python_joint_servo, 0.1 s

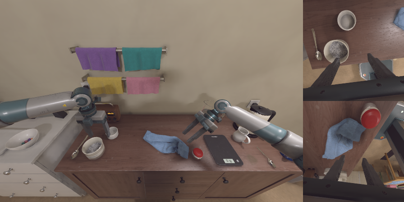R joints 54 56 -56 105 108 -80 127, 523 -217 269, -17 62 -76, -98 -12 12, 56. L joints 88 58 -89 121 -91 90 -116, 510 299 306, 0 0 -100, 1 -100 0, 89. Torso joints 752. Base. Head 0 35. Camera 143 0 802, 82 0 -58, 0 -100 0
right.servo_j([0.938, 0.970, -0.971, 1.829, 1.879, -1.388, 2.208])
right.gripper.move(0.056)
left.servo_j([1.544, 1.011, -1.562, 2.115, -1.591, 1.566, -2.032])
left.gripper.move(0.089)
torso.move(0.752)
base.move(0.000, 0.000, 0.000)
head.move(0.000, 0.610)

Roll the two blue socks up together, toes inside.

right.servo_j([1.001, 0.958, -1.033, 1.904, 1.735, -1.432, 2.409])
head.move(-0.002, 0.610)
